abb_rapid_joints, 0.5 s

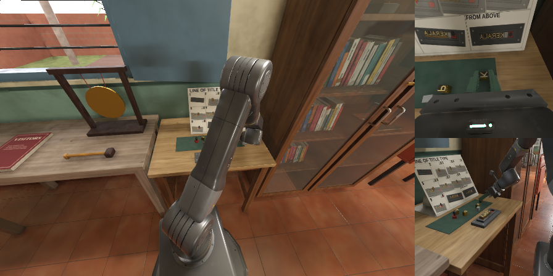R joints 50 43 88 77 33 74, 514 -377 31, 76 -8 -64, -10 -99 0, 20. Torso joints 310. Camera -88 -23 619, 72 -18 -67, -25 -97 0
MoveAbsJ [49.9,43.4,87.6,77.0,33.2,73.6], vmax, fine, tool0;
g_MoveTo 20.4;
Set_torso [309.9];

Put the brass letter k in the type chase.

MoveAbsJ [49.7,39.5,87.3,70.1,36.7,79.7], vmax, fine, tool0;
g_MoveTo 14.4;
